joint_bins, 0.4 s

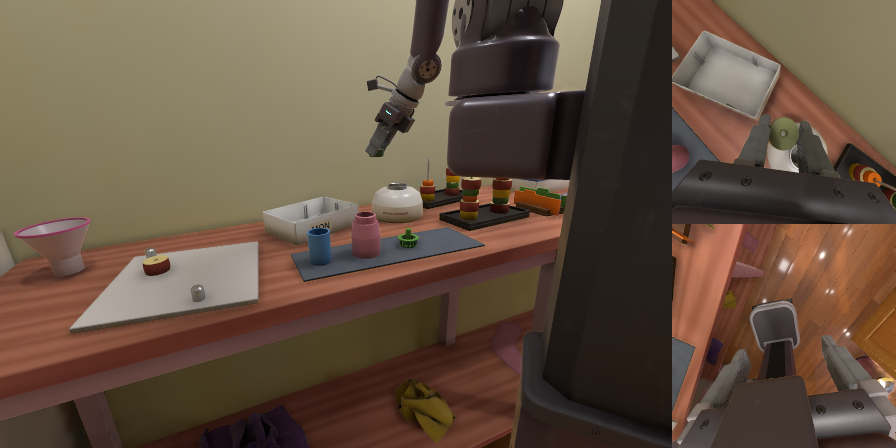R joints -14 -2 30 120 0 33 14, 327 -124 1107, 0 0 -100, 0 -100 0, 94. L joints 32 18 34 107 -92 26 -40, 346 487 1055, 5 55 -83, 100 -9 1, 36. Torso joints 835. Base. Camera -460 147 1141, 82 48 -31, 49 -87 -5

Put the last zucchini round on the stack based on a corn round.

128 128 128 128 128 128 128 255 91 148 110 114 143 124 99 87 128 128 128 128
